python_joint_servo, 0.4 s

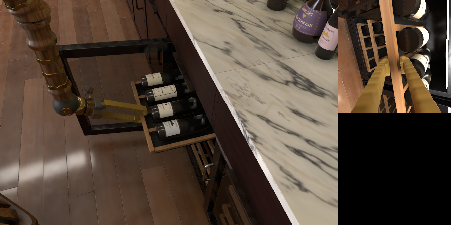R joints -68 58 124 22 -62 91, 462 793 559, 62 61 -49, 35 35 87, 27. Camera 976 161 1530, -32 55 -77, 87 49 -1
arm.servo_j([-1.182, 1.009, 2.170, 0.392, -1.088, 1.586])
arm.gripper.move(0.027)

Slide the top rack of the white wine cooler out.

arm.servo_j([-1.185, 1.004, 2.181, 0.391, -1.086, 1.594])
arm.gripper.move(0.059)
